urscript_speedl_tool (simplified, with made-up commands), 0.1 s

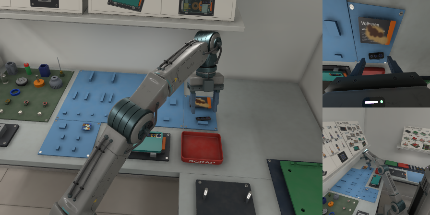R 164 625 681, 5 94 -34, 99 -1 12, 65. Base. Camera 666, 2 67 74, 100 -3 0

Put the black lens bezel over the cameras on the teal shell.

speedl(in_tool([-0.002, 0.002, 0.056, 0.03, -0.09, 0.01]), a=5)
rq_move(119)
set_base([0.000, 0.000, 0.00])
